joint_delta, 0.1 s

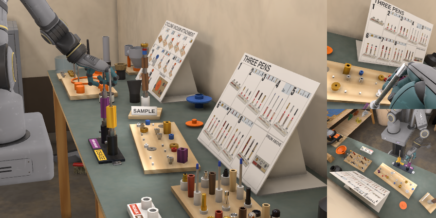R joints -83 23 -24 114 -49 45 142, 366 316 959, 22 24 -94, 79 -62 3, 20, tips 13 17 91, 14 62 91, 5 36 62. Torso joints 577. Base. Camera 91 -1221 1339, 27 92 -28, 96 -29 -1

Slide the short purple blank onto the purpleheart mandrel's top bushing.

R506420505475525577416501t500499501i500500500m500500500
